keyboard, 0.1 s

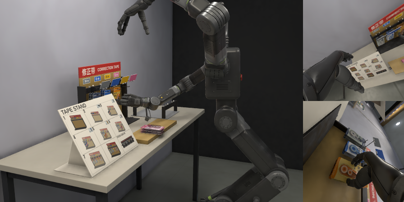R -207 393 1984, -91 -3 41, -39 -24 -89, 50, tips 15 14 124, 23 78 126, 7 79 126, -10 40 62, -22 39 58. L -75 -24 1453, 0 100 0, 97 0 -26, 96, tips 15 12 123, 21 -106 124, 4 -106 125, -13 -107 122, -28 -104 102. Base. Camera 542, 0 19 98, 100 1 0

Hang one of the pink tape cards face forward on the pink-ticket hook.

R> d8 r2 s3 l4 x1 ring 0 0 1
